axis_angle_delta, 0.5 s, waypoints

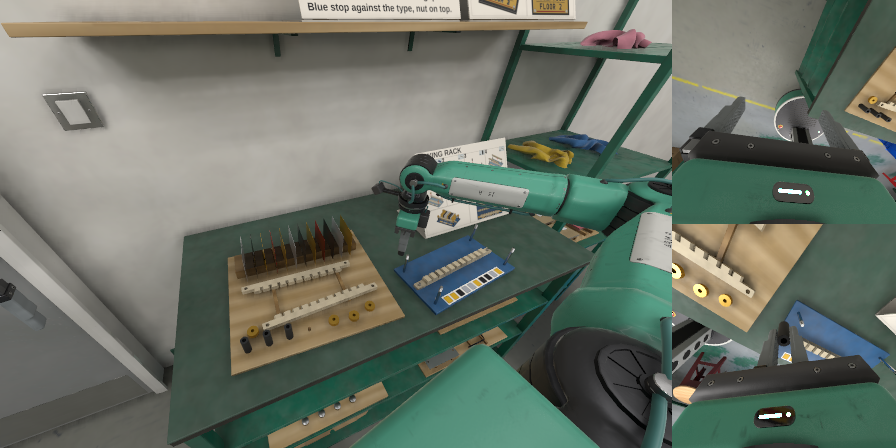R 468 -471 150, 0 1 -100, 59 -81 -1, 17. L 553 288 264, 0 0 -100, 0 -100 0, 110. Base. Head -32 38. Camera 128 -46 625, 67 -41 -62, -53 -85 0

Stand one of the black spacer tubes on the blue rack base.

right position: 0.2 -3.9 -1.9; rotation: -0.98 -0.13 -0.12 0.3; gripper: 0.8
left position: 0.0 0.0 0.0
base: 0.0 0.0 0.0
